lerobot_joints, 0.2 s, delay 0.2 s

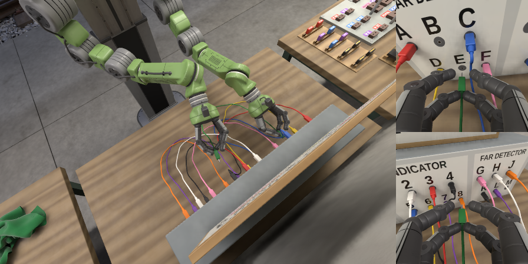R joints -29 1 69 38 114 77 -62, 705 -28 145, 83 -26 -50, -29 -96 0, 20, tips 18 -18 147, 18 18 146, -18 9 144, -18 -9 143. L joints 0 4 45 54 158 49 -107, 771 221 70, 87 10 -48, 0 -98 -21, 20, tips 18 18 147, 18 -18 146, -18 -9 143, -18 9 143. Torso joints 671. Base. Camera 875 -154 710, -40 19 -90, 59 80 -10
{"right_j1.pos": -29.3, "right_j2.pos": 1.2, "right_j3.pos": 68.5, "right_j4.pos": 37.8, "right_j5.pos": 114.5, "right_j6.pos": 77.0, "right_j7.pos": -62.1, "right_grip.pos": 16, "right_thumb_x.pos": 18.4, "right_thumb_y.pos": -18.3, "right_thumb_z.pos": 147.0, "right_index_x.pos": 18.4, "right_index_y.pos": 17.6, "right_index_z.pos": 146.4, "right_middle_x.pos": -18.4, "right_middle_y.pos": 8.9, "right_middle_z.pos": 143.5, "right_ring_x.pos": -18.4, "right_ring_y.pos": -9.0, "right_ring_z.pos": 143.4, "left_j1.pos": -0.3, "left_j2.pos": 4.3, "left_j3.pos": 45.3, "left_j4.pos": 53.6, "left_j5.pos": 158.3, "left_j6.pos": 49.3, "left_j7.pos": -107.0, "left_grip.pos": 16, "left_thumb_x.pos": 18.4, "left_thumb_y.pos": 18.3, "left_thumb_z.pos": 147.0, "left_index_x.pos": 18.4, "left_index_y.pos": -17.6, "left_index_z.pos": 146.5, "left_middle_x.pos": -18.4, "left_middle_y.pos": -8.9, "left_middle_z.pos": 143.3, "left_ring_x.pos": -18.4, "left_ring_y.pos": 9.1, "left_ring_z.pos": 143.3, "t1.pos": 671.0, "forward.pos": 0.0, "left.pos": 0.0, "turn_left.pos": 0.0}

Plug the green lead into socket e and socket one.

{"right_j1.pos": -29.3, "right_j2.pos": 1.3, "right_j3.pos": 68.5, "right_j4.pos": 37.8, "right_j5.pos": 114.5, "right_j6.pos": 77.0, "right_j7.pos": -62.1, "right_grip.pos": 16, "right_thumb_x.pos": 18.4, "right_thumb_y.pos": -18.2, "right_thumb_z.pos": 147.1, "right_index_x.pos": 18.4, "right_index_y.pos": 17.6, "right_index_z.pos": 146.7, "right_middle_x.pos": -18.4, "right_middle_y.pos": -8.0, "right_middle_z.pos": 134.5, "right_ring_x.pos": -18.4, "right_ring_y.pos": 8.0, "right_ring_z.pos": 134.4, "left_j1.pos": -0.3, "left_j2.pos": 9.0, "left_j3.pos": 43.5, "left_j4.pos": 50.0, "left_j5.pos": 158.1, "left_j6.pos": 49.4, "left_j7.pos": -107.0, "left_grip.pos": 16, "left_thumb_x.pos": 18.4, "left_thumb_y.pos": 18.3, "left_thumb_z.pos": 147.0, "left_index_x.pos": 18.4, "left_index_y.pos": -17.5, "left_index_z.pos": 146.5, "left_middle_x.pos": -18.4, "left_middle_y.pos": 8.1, "left_middle_z.pos": 134.4, "left_ring_x.pos": -18.4, "left_ring_y.pos": -7.9, "left_ring_z.pos": 134.3, "t1.pos": 671.0, "forward.pos": -0.1, "left.pos": 0.0, "turn_left.pos": 0.0}
